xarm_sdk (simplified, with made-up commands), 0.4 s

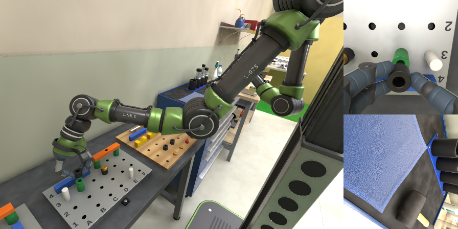R 382 -394 1094, 65 -37 -67, 58 -33 74, 126, tips 0 -75 146, 12 74 147, -12 74 147. L 533 548 967, 0 -3 -100, 9 100 -3, 16, tips 0 17 145, 12 -16 146, -12 -16 146. Base. Camera 80 728 1439, 45 -76 -47, -82 -56 11
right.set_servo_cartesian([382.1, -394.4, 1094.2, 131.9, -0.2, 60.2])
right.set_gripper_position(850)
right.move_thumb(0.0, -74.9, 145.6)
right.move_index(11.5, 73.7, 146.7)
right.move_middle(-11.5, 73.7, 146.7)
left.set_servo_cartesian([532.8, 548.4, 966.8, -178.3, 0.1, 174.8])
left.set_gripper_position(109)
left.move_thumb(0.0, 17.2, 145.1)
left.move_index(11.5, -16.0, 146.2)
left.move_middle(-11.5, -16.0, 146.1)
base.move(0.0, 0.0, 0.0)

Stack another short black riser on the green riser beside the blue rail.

right.set_servo_cartesian([382.1, -394.5, 1094.2, 131.9, -0.2, 60.2])
right.move_thumb(0.0, -74.8, 145.6)
right.move_index(11.5, 73.6, 146.8)
right.move_middle(-11.5, 73.6, 146.8)
left.set_servo_cartesian([533.0, 548.2, 949.0, -178.2, 0.1, 174.9])
left.set_gripper_position(8)
left.move_thumb(0.0, 8.4, 141.9)
left.move_index(11.5, -8.2, 143.5)
left.move_middle(-11.5, -8.5, 143.6)
base.move(0.2, 0.0, 0.0)
